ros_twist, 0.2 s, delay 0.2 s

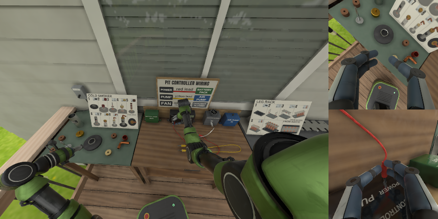R 635 -286 51, 15 45 -88, 32 82 48, 6, tips 0 -11 145, 12 10 147, -12 13 147. L 497 369 231, 57 8 -82, 30 -95 12, 23, tips 0 20 145, 12 -20 147, -12 -20 147. Base. Head -17 46. Camera 111 -24 824, 66 -21 -72, -30 -95 0

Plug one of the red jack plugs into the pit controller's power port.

right_twist: {linear: {x: 0.037, y: -0.013, z: 0.000}, angular: {x: 0.00, y: 0.00, z: 0.00}}
right_gripper: {position: 0.000}
right_thumb: {thumb_x: 0.000, thumb_y: 0.007, thumb_z: -0.006}
right_index: {index_x: 0.000, index_y: -0.010, index_z: -0.005}
right_middle: {middle_x: 0.000, middle_y: -0.009, middle_z: -0.005}
left_twist: {linear: {x: 0.000, y: 0.000, z: 0.000}, angular: {x: 0.00, y: 0.00, z: 0.00}}
left_gripper: {position: 0.023}
left_thumb: {thumb_x: 0.000, thumb_y: 0.000, thumb_z: 0.000}
left_index: {index_x: 0.000, index_y: 0.000, index_z: 0.000}
left_middle: {middle_x: 0.000, middle_y: 0.000, middle_z: 0.000}
cmd_vel: {linear: {x: 0.000, y: 0.000}, angular: {z: 0.00}}
head: {pan: 0.00, tilt: 0.00}
